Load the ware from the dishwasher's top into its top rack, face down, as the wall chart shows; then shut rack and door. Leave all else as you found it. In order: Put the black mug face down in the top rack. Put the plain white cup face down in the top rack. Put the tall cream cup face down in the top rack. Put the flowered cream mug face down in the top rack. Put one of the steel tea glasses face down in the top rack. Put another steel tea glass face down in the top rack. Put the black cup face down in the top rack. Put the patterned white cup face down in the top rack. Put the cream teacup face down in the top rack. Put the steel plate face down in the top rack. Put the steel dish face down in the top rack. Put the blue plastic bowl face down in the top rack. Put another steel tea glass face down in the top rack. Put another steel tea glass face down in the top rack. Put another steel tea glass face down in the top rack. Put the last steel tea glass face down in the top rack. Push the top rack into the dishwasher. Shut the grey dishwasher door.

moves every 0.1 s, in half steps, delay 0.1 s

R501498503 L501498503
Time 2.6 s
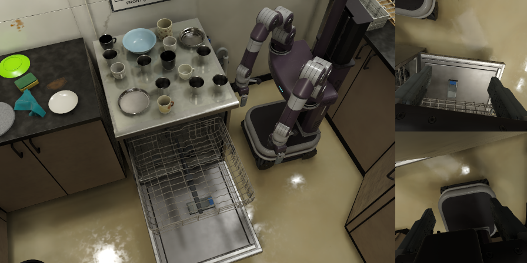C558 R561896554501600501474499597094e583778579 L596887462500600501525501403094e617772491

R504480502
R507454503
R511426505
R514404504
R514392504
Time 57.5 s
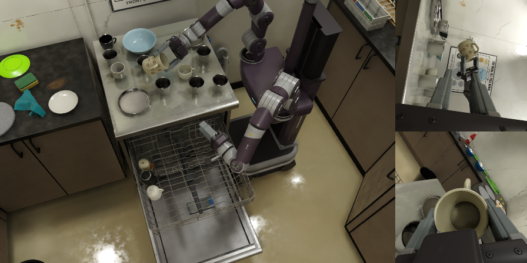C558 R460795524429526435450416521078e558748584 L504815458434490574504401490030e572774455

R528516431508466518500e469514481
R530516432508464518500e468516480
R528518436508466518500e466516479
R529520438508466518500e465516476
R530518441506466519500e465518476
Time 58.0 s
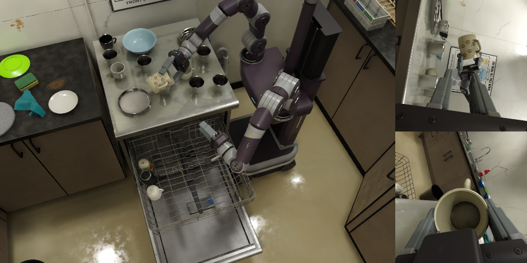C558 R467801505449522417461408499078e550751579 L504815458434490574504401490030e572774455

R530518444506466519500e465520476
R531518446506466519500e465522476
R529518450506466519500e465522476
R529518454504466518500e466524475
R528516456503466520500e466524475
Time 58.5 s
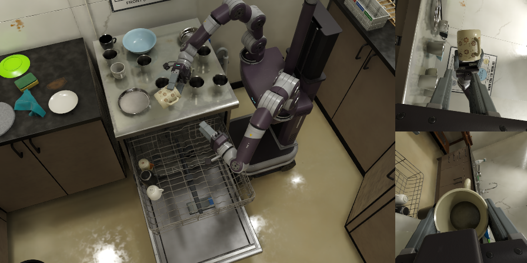C558 R475806489474521406480403484078e541756572 L504815458434490574504401490030e572774455

R526516460503468520500e468526476
R526516464503468520500e469526477
R527516467504466518500e468528476
R526514469503466520500e468528476
R523512474503468520500e469530477
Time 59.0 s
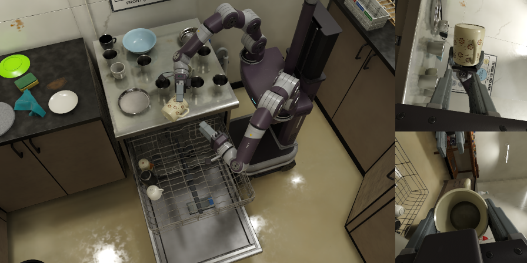C558 R483811478501522403504403478078e533763566 L504815458434490574504401490030e572774455

R520512479503466520500e471530478
R518508484501468519500e472530480
R516506491500470516500e474528481
R512502495500476513500e480522487
R507500499500484509500e484518491
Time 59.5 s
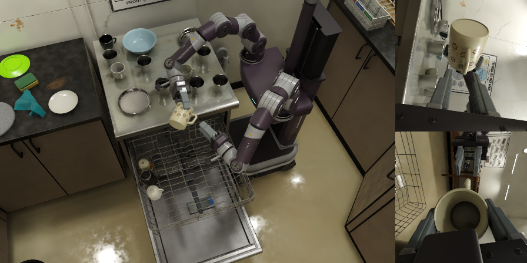C558 R488815472527528408528406480078e526770560 L504815458434490574504401490030e572774455

R504498502500492504500
hold
R503496504497500501500
hold
R501496503
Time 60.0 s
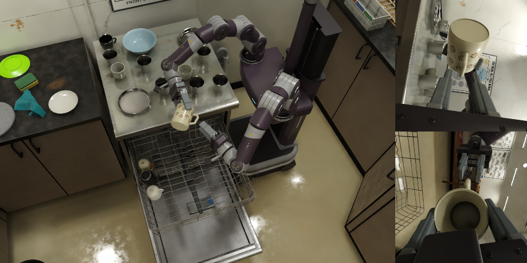C558 R489815472533529410533407482078e524772559 L504815458434490574504401490030e572774455

hold
hold
L502498505
R500494504
hold
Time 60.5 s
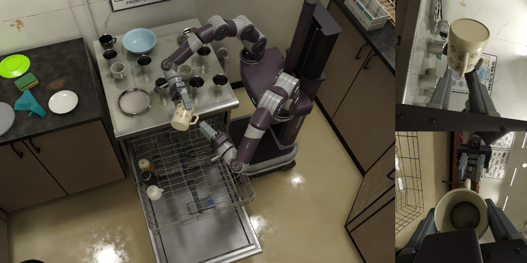C558 R489815472532529410533407482078e524772559 L504815458434490574504401490030e572774455

hold
hold
L489490517499498502500
L475484530
L472486535
L478490529499500502500
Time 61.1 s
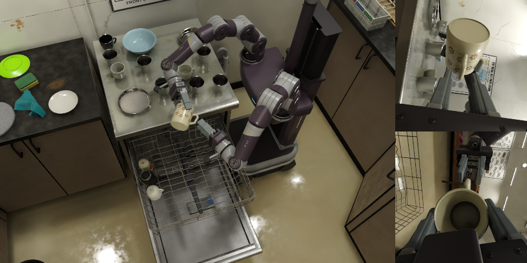C558 R489815472532529410533407482078e524772559 L501814461433490574505401491030e571773457

L482494524
L486496522
L491496516
hold
hold
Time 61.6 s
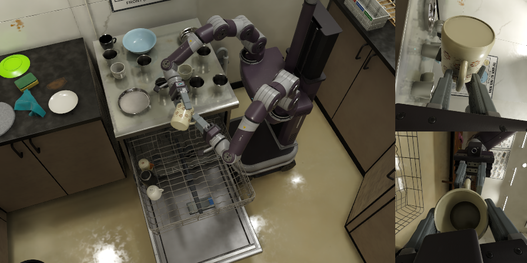C558 R488815472532529410533407482078e524772559 L496813467433489574506401491030e569772461

L502498501500500500470
hold
hold
hold
hold
hold
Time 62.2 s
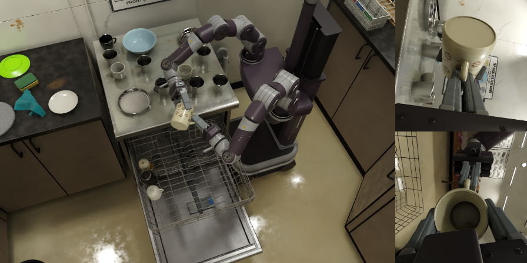C558 R488815472532529410533407482078e524772559 L496813467433490574505401491010e569772461

R503500504499498502516
hold
hold
hold
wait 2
R497494514
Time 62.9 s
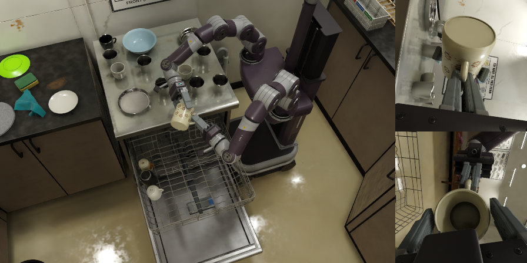C558 R489815472533529410533407483094e524773559 L496813467433490574505401491010e569772461

R491488534
R482480558501502503500
R472476581502502508500
R461476593502500517500 L507500492
R451482599505500525500 L513506473
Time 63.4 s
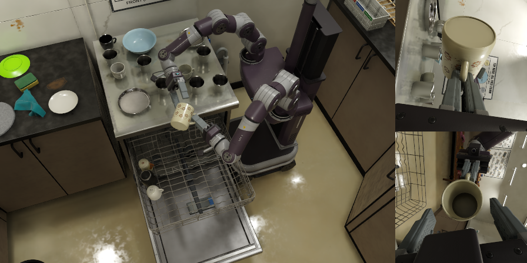C558 R483811485531531410537409482094e524769565 L497813467433490574505401491010e569772461

R444490599506500531500 L514518453495500502500
R438496598508500536500 L513530439484498500500
R436502597510500537500 L498546440475498500500
R435508599510502535500 L477558454468498501500
R435512599512502536500 L458568473462498502500
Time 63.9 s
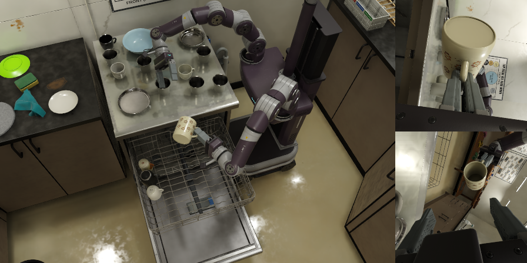C558 R467810511519543412562425477094e521767577 L498822453433500575504400504010e569778453

R437514600515500535500 L444570490460498503500
R439516604517500536500 L436572501460498503500
R443518606518500535500 L430572512460498503500
R447518606520500534500 L428570520461500504500
R450518605523500533500 L425570525461500504500
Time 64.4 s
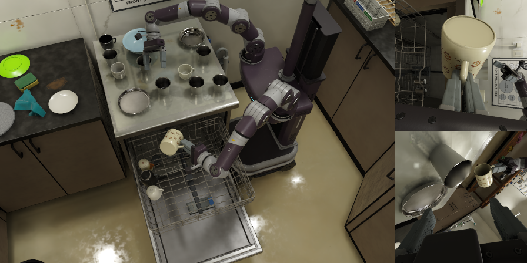C558 R450814537503558419582452468094e517769587 L481841451433526570505408539010e560787451

R455520605525500534500 L424572532460500506500
R461520602526500532500 L426568532460502506500
R469516595528502529500 L428568536462502507500
R475514584529502527500 L430568537461502509500
R483510566526502523500 L432568538461502509500
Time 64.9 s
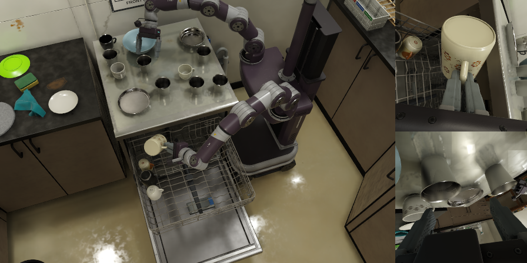C558 R439819563484573434591485461094e516770596 L461861459433547558508427568010e548796458

R492504541520500518500 L436566538461504509500
R498502520515500510500 L441570538461504509500
L444572540462506511500
R502498501 L451572540462506511500
L458576536463506510500
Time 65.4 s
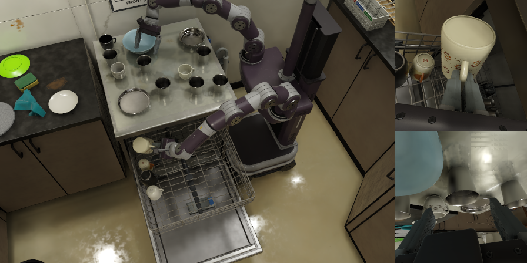C558 R437821571475579443592500460094e519767597 L444881469433561543516456588010e537807468

L467580532463506510500
L478586529465508510500
L489578521470506509500
L497564514480504507500
L503536506490502506500
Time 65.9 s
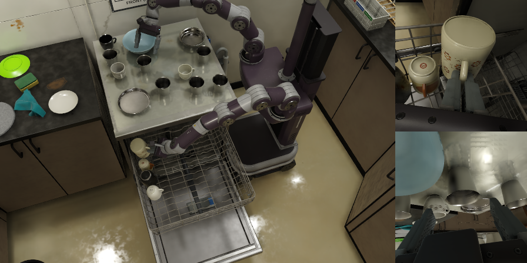C558 R436821571475579443592500460094e519767597 L437903476431567527523485596010e532824477

L505514503496500503500
hold
hold
L500496500
hold
R504500497
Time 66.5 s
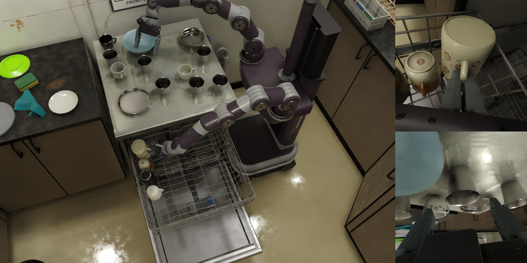C558 R437821571475579443592500460094e519767597 L438907477431568525523488597010e532828478

R505500496
hold
hold
hold
R497514489 L502512501501502503500
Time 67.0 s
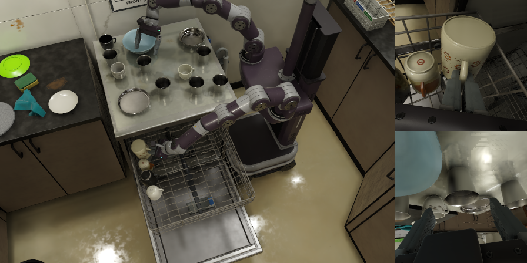C558 R437821570475579443592500460094e520767597 L438907477431568525523488597010e532828478

R494532478 L504528502500504504500
R490542472500502500500 L504534502
R490538472 L504526502501502503500
R492532477 L505520503
R494526481 L506518501
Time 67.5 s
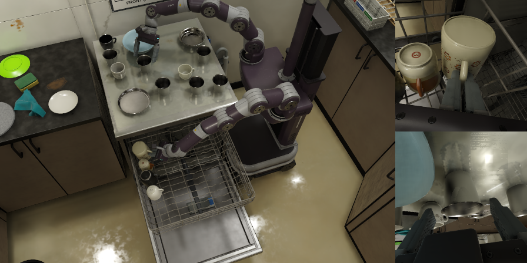C558 R434830564475579444591500460094e517770594 L438915477430567527526488596010e533835478

R497522485
R498518487
R499510493 L502496501
hold
hold
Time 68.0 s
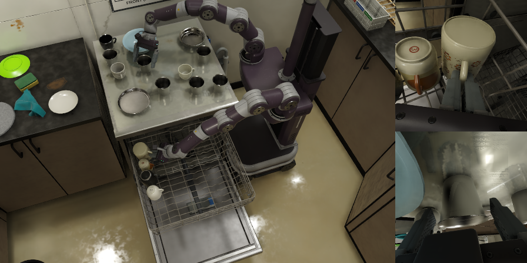C558 R433835561475579444591500460094e515773593 L438917477430567527526488596010e533838478

R503496499500502500460 L503496499501500503516
R503496499500502500460
R503498499502500501460 L504498500500500500500
hold
L502500501
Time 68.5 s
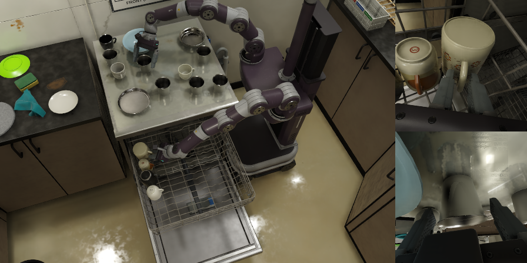C558 R433835561474579444591501459094e515773592 L438916477430566527526489596026e533838478

R502498501500500500460
R502498501500500500490
R502498501499500502490
R503498499499500502490
R503498499500500500500
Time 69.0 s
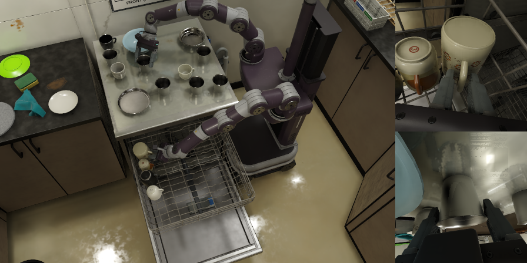C558 R433835561474579444591501459073e515773592 L438917477430566527526488596026e533838478

L504494500
L516484495
R503494499 L531470489
R503476499 L544456485505500503500
R503454499498500499500 L552446483511498506540
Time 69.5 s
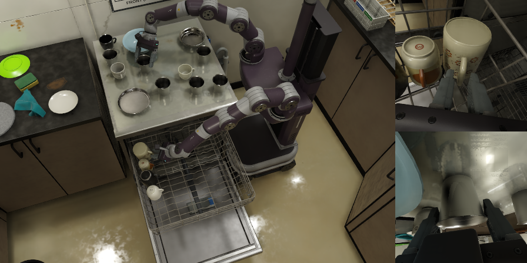C558 R433835561475579444591500459073e515773592 L442913476430566527526488596026e535833477

R506432494495502493500 L560432482517498511540
R509418484489504487500e496500500 L565418481524498515540e557446479
R514420466484506480500 L565412481529498518524
R517432448478506474500 L562410481532498520500
R519446431476506473500 L557408483534498521500
